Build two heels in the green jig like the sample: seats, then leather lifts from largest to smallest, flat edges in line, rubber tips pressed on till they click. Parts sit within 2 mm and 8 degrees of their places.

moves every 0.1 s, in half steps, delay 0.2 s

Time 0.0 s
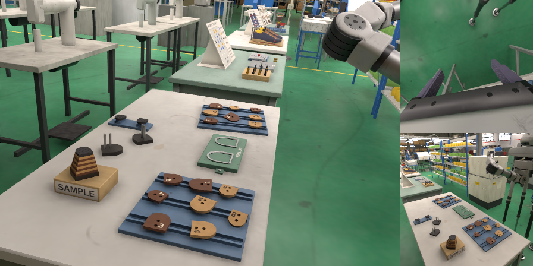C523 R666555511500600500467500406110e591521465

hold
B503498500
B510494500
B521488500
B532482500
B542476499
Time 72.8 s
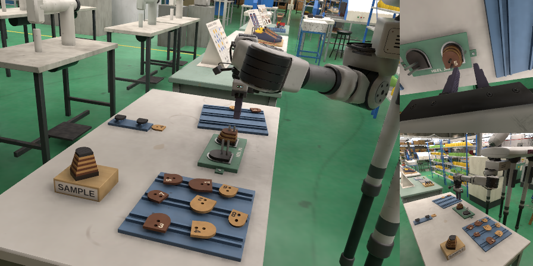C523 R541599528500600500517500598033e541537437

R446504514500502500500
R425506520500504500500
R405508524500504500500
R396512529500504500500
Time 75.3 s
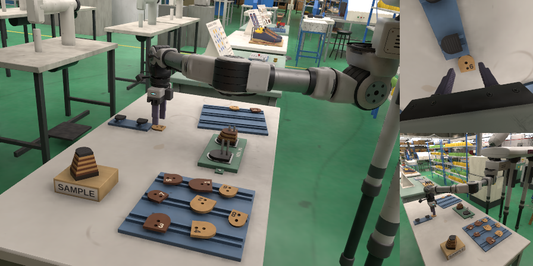C523 R475616545500600500526500596055e527551471

hold
R500504500
R500500500
R500500500500500500478
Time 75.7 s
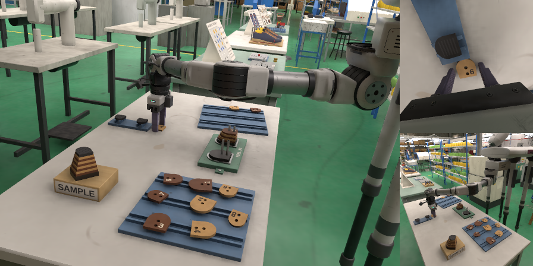C523 R475622545500600500526500596055e527554471

hold
hold
hold
hold
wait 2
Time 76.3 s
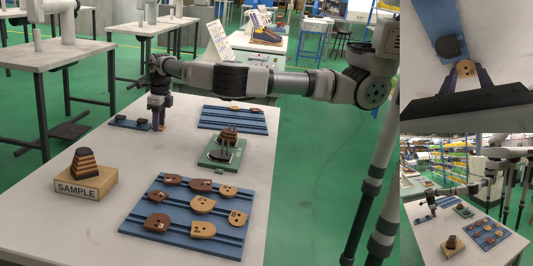C523 R475622545500600500526500596042e527554471

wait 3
R500486500
R502470499
R514448493500498500500
R535436484e508470462
R564442472e512472440
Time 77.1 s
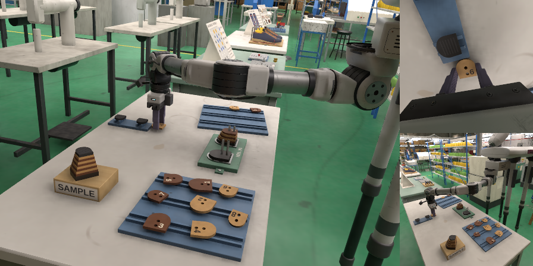C523 R475619545500600500526500596041e527552471

R588456462
R601466455
R607470454499498498500
R607472454
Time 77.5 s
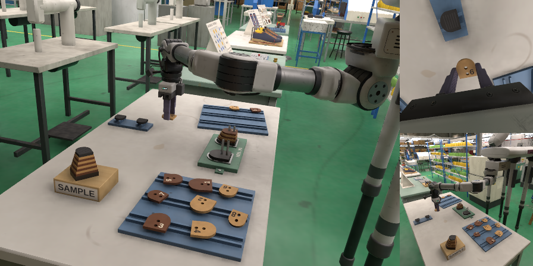C523 R487608540499600500525500597041e530546459

R607474454
R607478454
R607480454501498497500e537486436
R607484454e538492438
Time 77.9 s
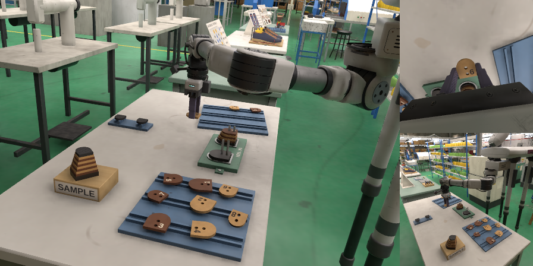C523 R508602530499600500525500597041e536541444

R601488455499498498500e535496446
R579500466e526500460
R553514477e518504473
R526520489
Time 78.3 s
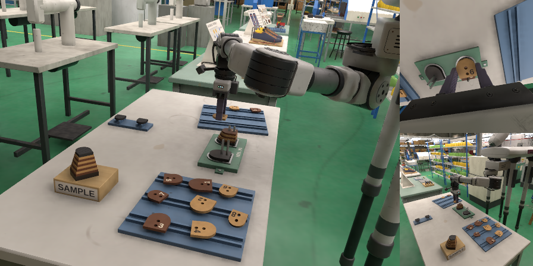C523 R532598520499600500523500597041e545538429

R510518497
R501514502
R500508500
hold
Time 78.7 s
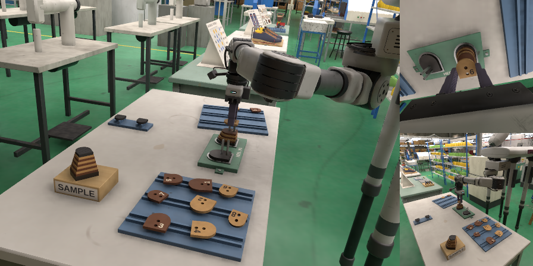C523 R537602518500600500523500597041e546539428

R500500500
hold
hold
hold
R500502500
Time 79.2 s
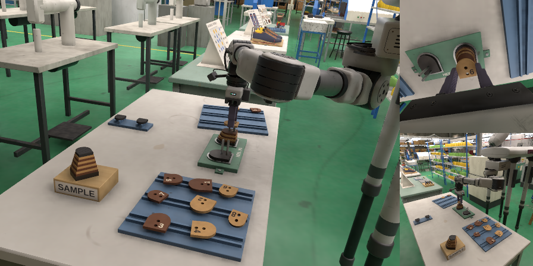C523 R537603518500600500523500597041e546540428

R498504501
R498506501
R500510500
R502512499
R502512499
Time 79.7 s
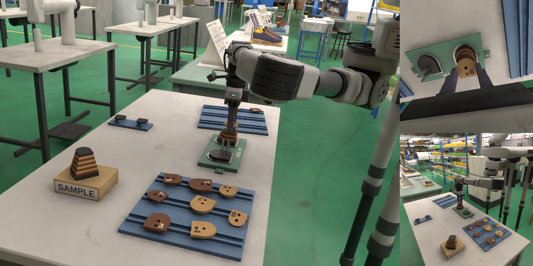C523 R537604518500600500523500597041e546541428

R500512500
R500512500
R500512500
R500512500
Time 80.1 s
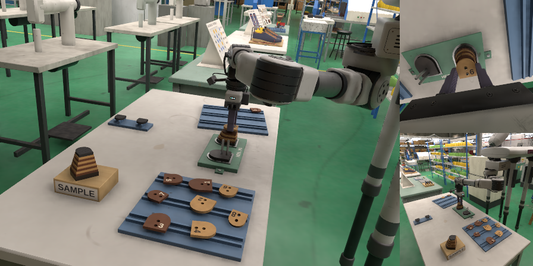C523 R537606518500600500523500597041e545542428

R500510500
hold
hold
R500502500500500500510
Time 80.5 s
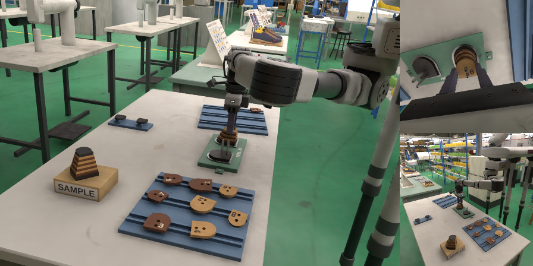C523 R537608518500600500523500597041e545542428

hold
hold
hold
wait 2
R500486500
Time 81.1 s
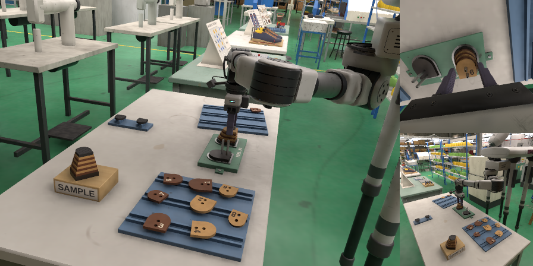C523 R537608518500600500523500597051e545543428

R500472504
R508462525500496500500
R520464553500490500500
R533476582500488500500
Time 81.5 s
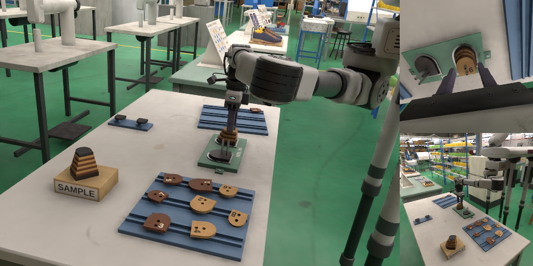C523 R537605519500600500523500597051e545541428

R539492599500488500500
R544502608500488500500
R543506611500488500500e454498620
R545508610500488500500
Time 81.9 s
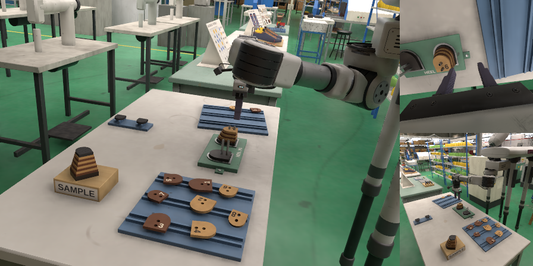C523 R545601539500600500514500599051e535536449

R542510609500488500500
R542510609502488499500
R542510609502486499500
R544510608500486500500
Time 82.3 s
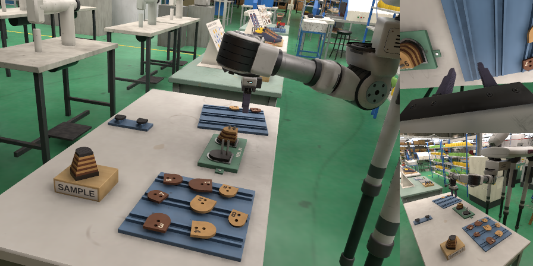C523 R554603561500600500505500600051e529536475

R544510608500488500500e507510620
R543510611503488501500e514514616
R542510609503488501500e523516614
R540514601500488500500e528514607
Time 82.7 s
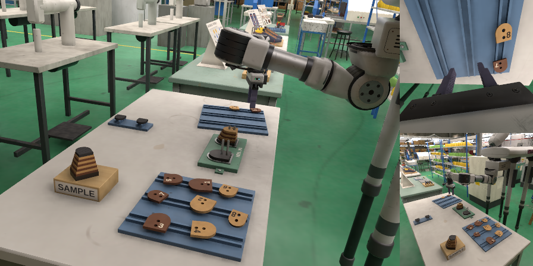C523 R563605584500600500496500600051e530537500

R536520587500490500500
R521524559
R511524530503496501500
R503516510
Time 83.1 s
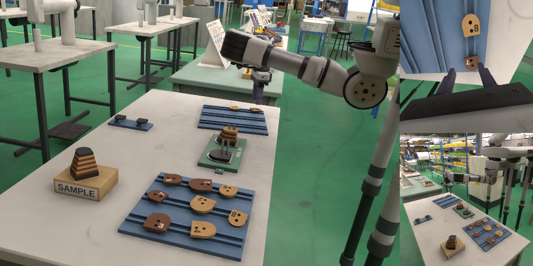C523 R570609602500600499489501599051e535540518

hold
hold
hold
R497506499
R498514501
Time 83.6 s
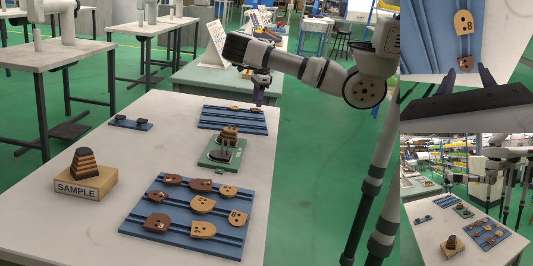C523 R570611603500600500488500599051e536541519

R500524500
R500530500
R500526500
R500520500
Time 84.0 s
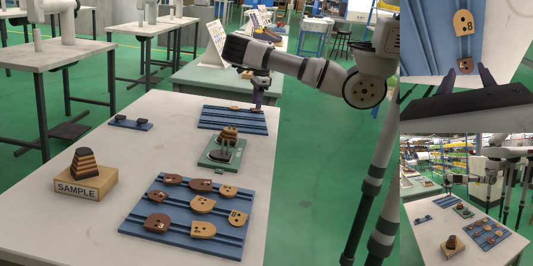C523 R570613603500600500488500599051e536543519

hold
hold
R500500500
R500500500500500500479
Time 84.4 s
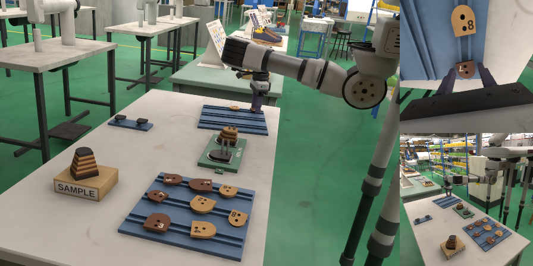C523 R570618603500600500488500599051e535545520

hold
hold
hold
hold
hold
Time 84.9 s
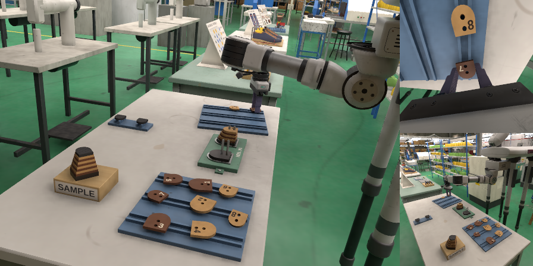C523 R570618603500600500488500599039e535545520

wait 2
R500488500
R500474500500504500500
R498458496500524500500
R496450488500546500500
R490456471500566500500
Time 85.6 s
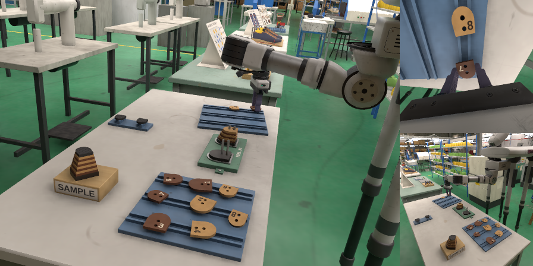C523 R570614603500600500490500600039e535543519

R480472452500576500500
R474484437500580500500
R473490429500582500500
R472492427500582500500
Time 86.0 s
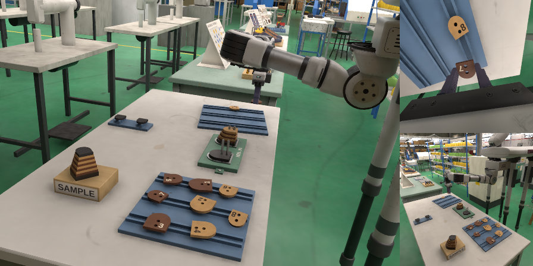C523 R567606596500600501537500593039e532540510

R472492427500580500500
R472492427500580500500
R472492427500582500500e489512422
R472492427498582501500e492514423
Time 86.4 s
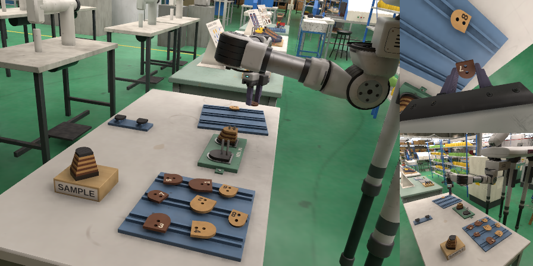C523 R562605583500600501577500563039e529540498

R472492427498582501500
R472492427500582500500
R472492427499582498500
R470492428500580500500
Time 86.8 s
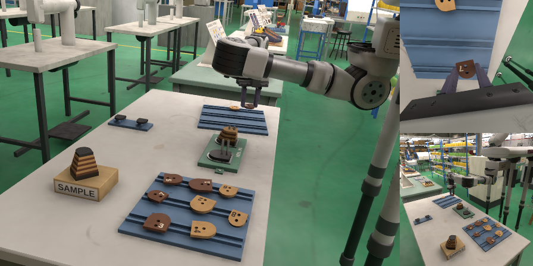C523 R556603566500600501600500503039e527543477

R472492427498580501500
R472492427498582501500
R472492427500582500500
R472492427500582500500
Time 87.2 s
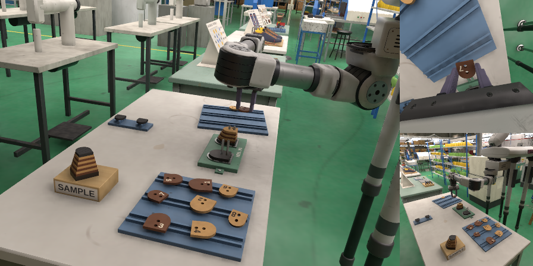C523 R550601551500600500586500448039e530544460

R472492427500582500500
R472492427498582501500
R473492429500580500500
R471494430500578500500
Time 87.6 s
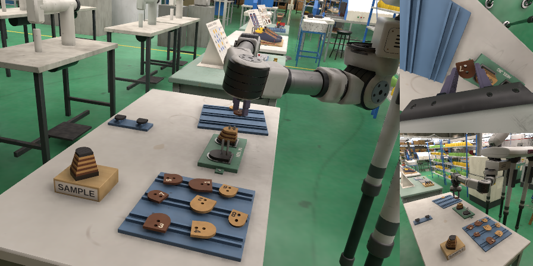C523 R544600536500600501543500410039e536547443

R473496433500574500500
R480504447498560501500
R486514464498542501500
R494520483498522501500e508522485
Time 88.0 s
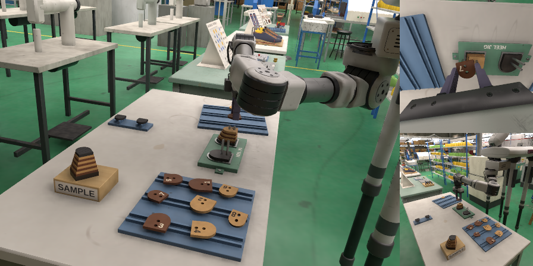C523 R538598521500600501491501400039e543551430

R497518495e502520495
R500514500e499510498
hold
R500502500
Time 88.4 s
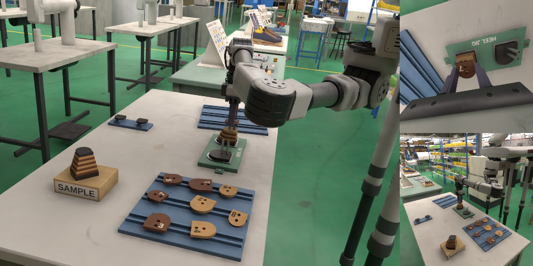C523 R537602518500600500477500403039e544554428

hold
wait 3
R500502500
R498506501
R500510500
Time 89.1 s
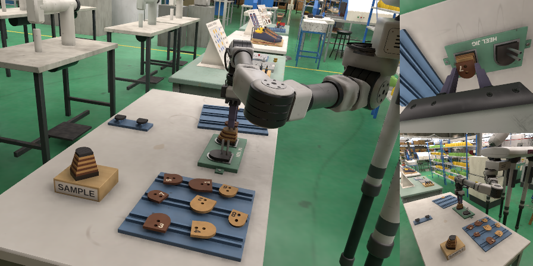C523 R537603518500600500478500403039e544554428

R500512500
R500512500
R500512500
R500512500
